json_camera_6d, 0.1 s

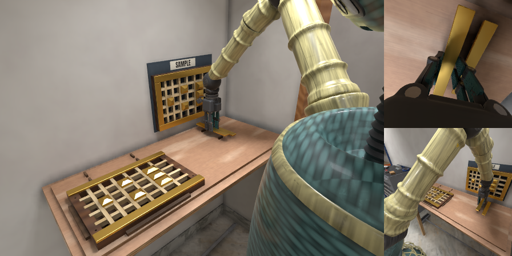R 101 -10 1169, 3 91 41, 75 -29 60, 29. Camera 533, -3 -91 -41
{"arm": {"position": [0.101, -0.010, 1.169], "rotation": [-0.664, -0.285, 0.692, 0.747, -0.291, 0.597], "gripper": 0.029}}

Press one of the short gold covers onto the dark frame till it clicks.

{"arm": {"position": [0.089, -0.028, 1.145], "rotation": [-0.663, -0.285, 0.692, 0.748, -0.293, 0.596], "gripper": 0.000}}
